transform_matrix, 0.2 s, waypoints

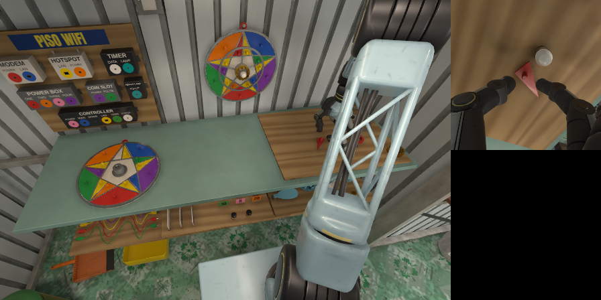R 610 -385 67, 0 1 -100, -93 -36 0, 31, tips 0 -28 176, 30 125 156, 0 26 178, -30 125 157. Base. Camera 17 188 723, 65 -13 -75, -19 -98 0
matrix: 0.359 -0.933 -0.003 0.610 -0.933 -0.359 0.013 -0.385 -0.013 -0.002 -1.000 0.067; gripper: 0.031; thumb: 0.000 -0.028 0.176; index: 0.030 0.125 0.156; middle: 0.000 0.026 0.178; ring: -0.030 0.125 0.157
base: 0.000 0.000 0.000

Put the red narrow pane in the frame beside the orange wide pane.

matrix: 0.363 -0.932 -0.001 0.611 -0.932 -0.363 0.004 -0.383 -0.004 0.000 -1.000 0.065; thumb: 0.000 -0.029 0.176; index: 0.030 0.126 0.156; ring: -0.030 0.125 0.156
